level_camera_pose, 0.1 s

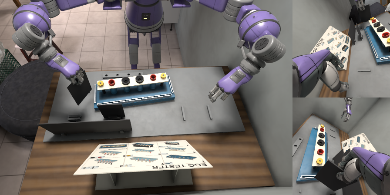R -288 568 403, -1 100 -6, 92 -1 -39, 0, tips 15 37 124, 24 52 125, 7 51 125, -10 42 56. L 299 562 338, 0 100 0, 81 0 58, 47, tips 15 -16 124, 24 -78 126, 6 -78 126, -10 -40 66. Base. Camera 797, 1 87 49, 100 -1 0
R428642351499600494592499461000t500500500i500500500m500500500r500500500 L575640334500600500581500558047t500500500i500500500m500500500r500500500 B500500500

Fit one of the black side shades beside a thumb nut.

R432641356500600493599499488000t501511497i499496498m499494497 Lt500499500i500501500
